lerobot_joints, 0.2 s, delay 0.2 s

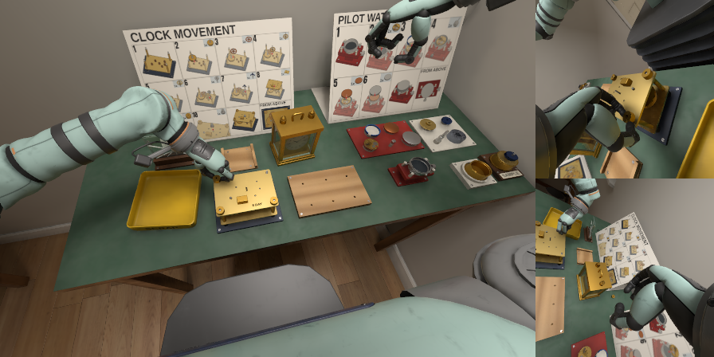R joints 59 89 -28 105 137 -91 20, 452 -315 306, -8 0 -100, 73 68 -6, 12, tips 14 22 90, 14 56 92, 6 36 62. L joints 66 44 -61 101 127 -80 -37, 398 33 87, 2 -7 -100, 50 87 -5, 7, tips 16 -24 91, 15 -51 92, 5 -37 53. Torso joints 271. Base. Head -12 53. Camera 114 -16 533, 50 -12 -86, -21 -98 2
{"right_j1.pos": 58.7, "right_j2.pos": 89.3, "right_j3.pos": -27.7, "right_j4.pos": 105.2, "right_j5.pos": 136.6, "right_j6.pos": -91.3, "right_j7.pos": 20.0, "right_grip.pos": 15, "right_thumb_x.pos": 14.1, "right_thumb_y.pos": 21.6, "right_thumb_z.pos": 90.5, "right_index_x.pos": 14.2, "right_index_y.pos": 56.5, "right_index_z.pos": 91.9, "right_middle_x.pos": 5.7, "right_middle_y.pos": 36.2, "right_middle_z.pos": 61.9, "left_j1.pos": 65.6, "left_j2.pos": 43.7, "left_j3.pos": -60.8, "left_j4.pos": 101.0, "left_j5.pos": 127.3, "left_j6.pos": -80.0, "left_j7.pos": -37.4, "left_grip.pos": 9, "left_thumb_x.pos": 16.3, "left_thumb_y.pos": -24.4, "left_thumb_z.pos": 90.9, "left_index_x.pos": 15.0, "left_index_y.pos": -50.9, "left_index_z.pos": 92.1, "left_middle_x.pos": 5.4, "left_middle_y.pos": -37.4, "left_middle_z.pos": 52.9, "t1.pos": 270.6, "forward.pos": 0.0, "left.pos": 0.0, "turn_left.pos": 0.0, "pan.pos": -11.9, "tilt.pos": 53.4}

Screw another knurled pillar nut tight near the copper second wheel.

{"right_j1.pos": 58.7, "right_j2.pos": 89.3, "right_j3.pos": -27.7, "right_j4.pos": 105.2, "right_j5.pos": 136.6, "right_j6.pos": -91.3, "right_j7.pos": 20.0, "right_grip.pos": 15, "right_thumb_x.pos": 14.1, "right_thumb_y.pos": 21.8, "right_thumb_z.pos": 90.5, "right_index_x.pos": 13.9, "right_index_y.pos": 56.4, "right_index_z.pos": 91.9, "right_middle_x.pos": 5.7, "right_middle_y.pos": 36.2, "right_middle_z.pos": 62.1, "left_j1.pos": 65.7, "left_j2.pos": 43.7, "left_j3.pos": -60.8, "left_j4.pos": 101.0, "left_j5.pos": 127.3, "left_j6.pos": -80.0, "left_j7.pos": -37.3, "left_grip.pos": 18, "left_thumb_x.pos": 15.8, "left_thumb_y.pos": -20.1, "left_thumb_z.pos": 91.4, "left_index_x.pos": 14.0, "left_index_y.pos": -56.1, "left_index_z.pos": 92.1, "left_middle_x.pos": 5.4, "left_middle_y.pos": -36.9, "left_middle_z.pos": 55.9, "t1.pos": 270.6, "forward.pos": 0.0, "left.pos": -0.1, "turn_left.pos": 0.0, "pan.pos": -11.9, "tilt.pos": 53.3}
